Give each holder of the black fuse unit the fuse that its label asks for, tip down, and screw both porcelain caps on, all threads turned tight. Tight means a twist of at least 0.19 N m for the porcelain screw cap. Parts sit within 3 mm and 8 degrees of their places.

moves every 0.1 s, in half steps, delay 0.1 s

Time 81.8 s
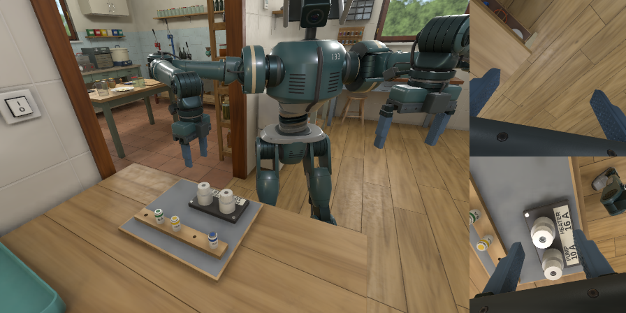C528 R466578391500600500550500587060e432512457 L592559359500600500600500505110e656515398

R483480528
R488486521
R495492509
R497498501
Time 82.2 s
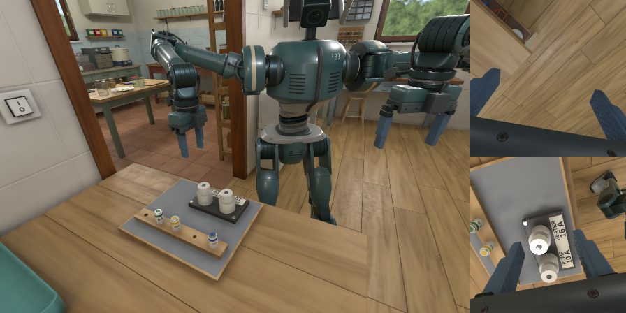C528 R463575395500600500550500587060e435504463 L592559359500600500600500505110e656515398

hold
hold
hold
hold
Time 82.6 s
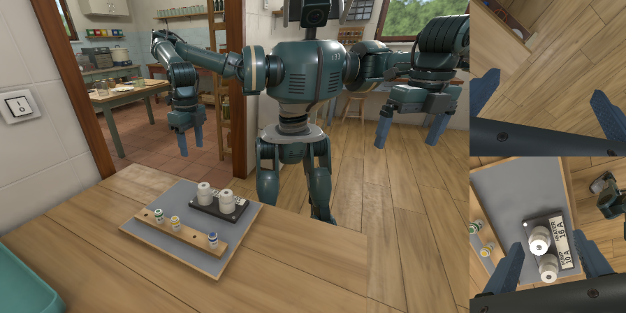C528 R463575395500600500550500587060e435504463 L592559359500600500600500505110e656515398

hold
hold
hold
hold
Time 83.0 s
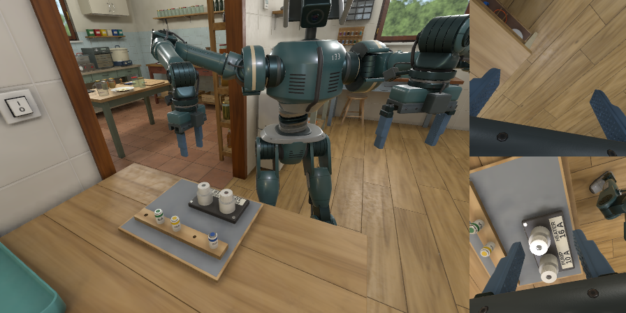C528 R463575395500600500550500587060e435504463 L592559359500600500600500505110e656515398

hold
hold
hold
hold
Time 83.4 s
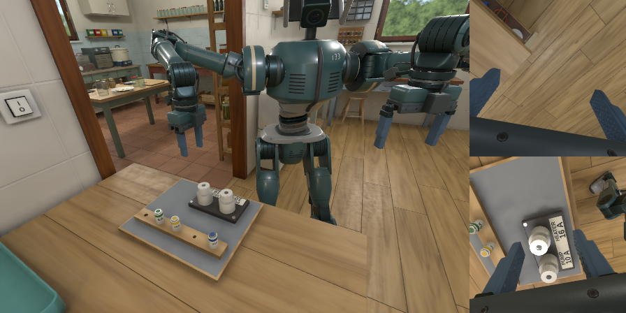C528 R463575395500600500550500587060e435504463 L592559359500600500600500505110e656515398

done
